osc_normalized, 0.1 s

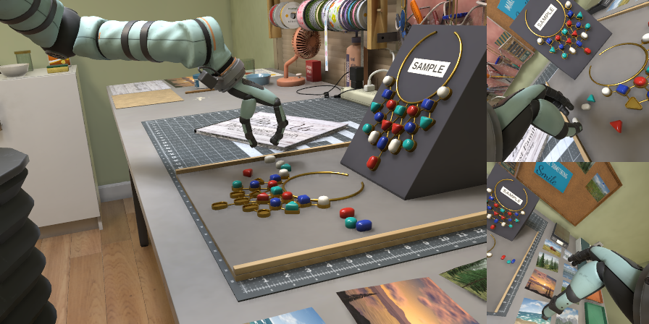R 464 56 325, 0 0 -100, 100 0 0, 81, tips 13 -10 103, 18 89 104, 3 90 105. L 424 444 58, 0 0 -100, -96 -28 0, 25, tips 13 -20 104, 18 -58 105, 3 -58 106. Camera 485 -395 286, -11 95 -30, 99 10 -7

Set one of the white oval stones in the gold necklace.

[0.000, 0.000, 0.000, 0.000, 0.000, 0.000, -1.00, 0.000, 0.000, 0.000, 0.000, 0.000, 0.000, 0.000, 0.000, 0.000, 0.010, 0.030, -0.007, -0.004, 0.003, 0.034, 0.38, 0.000, 0.000, 0.000, 0.000, 0.000, 0.000, 0.000, 0.000, 0.000]
